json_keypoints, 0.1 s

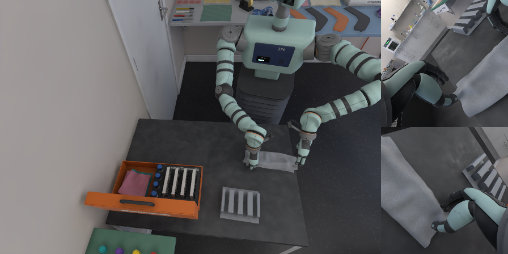R 570 16 28, -41 -10 -91, 88 22 -42, 34, tips 13 16 104, 18 63 105, 3 63 105. L 530 209 72, 2 0 -100, -99 -12 -2, 34, tips 13 -16 104, 17 -63 105, 4 -62 105. Base. Camera 1118 -35 1010, -54 -25 -80, -32 94 -8
{"right": {"points": [618.9, 28.0, 136.6, 545.7, 9.7, 39.4, 593.6, 21.6, 16.4], "thumb": [12.7, 15.7, 104.5], "index": [17.7, 62.7, 105.5], "middle": [3.4, 62.9, 105.2]}, "left": {"points": [527.5, 209.0, 191.7, 503.0, 205.8, 71.2, 556.8, 212.3, 72.3], "thumb": [12.9, -15.7, 104.2], "index": [17.5, -62.6, 105.4], "middle": [3.5, -62.5, 105.0]}, "base": [0.0, 0.0, 0.000]}

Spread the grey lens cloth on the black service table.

{"right": {"points": [618.4, 27.4, 134.0, 545.6, 9.2, 36.5, 593.6, 21.1, 13.7], "thumb": [12.8, 15.3, 104.0], "index": [18.1, 62.5, 105.2], "middle": [3.4, 63.2, 104.5]}, "left": {"points": [525.5, 206.5, 199.0, 500.7, 203.5, 78.6, 554.8, 210.0, 79.6], "thumb": [12.7, -16.0, 103.8], "index": [17.4, -62.5, 104.9], "middle": [3.6, -62.7, 105.1]}}
